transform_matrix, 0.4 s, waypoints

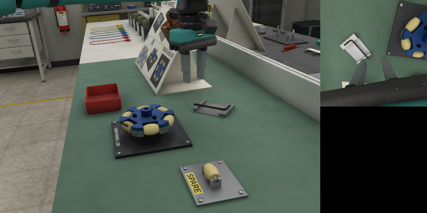R 871 58 962, 0 0 -100, -100 -3 0, 34. Camera 441 -515 1194, 45 80 -40, 85 -52 -6
matrix: 0.035 -0.999 -0.002 0.871 -0.999 -0.035 -0.001 0.058 0.001 0.002 -1.000 0.962; gripper: 0.034

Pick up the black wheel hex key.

matrix: 0.446 -0.895 0.003 0.937 -0.895 -0.446 0.004 0.033 -0.002 -0.004 -1.000 0.928
